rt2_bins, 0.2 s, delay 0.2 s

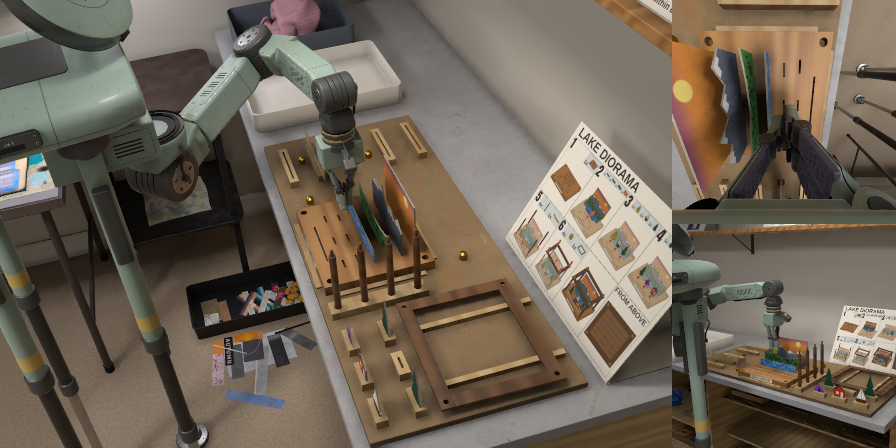R 553 -169 155, 0 -1 -100, -99 14 0, 2. Base. Camera 117 -1370 1126, 25 73 -63, 92 -39 -9

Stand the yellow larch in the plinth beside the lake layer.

0 131 151 111 128 128 128 255 128 128 128
